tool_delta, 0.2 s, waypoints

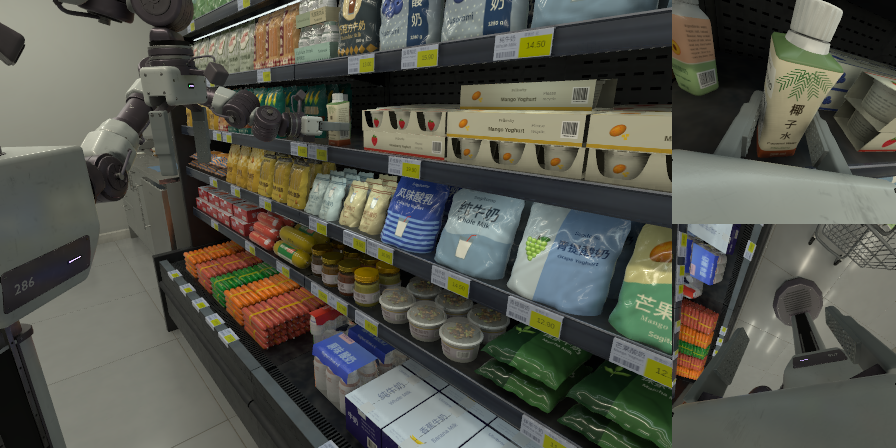R -243 98 656, 0 100 0, -16 0 -99, 104. L 16 101 1208, 90 10 42, 42 0 -91, 51. Camera 929, -1 31 95, 100 4 0

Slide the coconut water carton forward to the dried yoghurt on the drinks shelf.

R500499500500500500500 L499500500500500500519
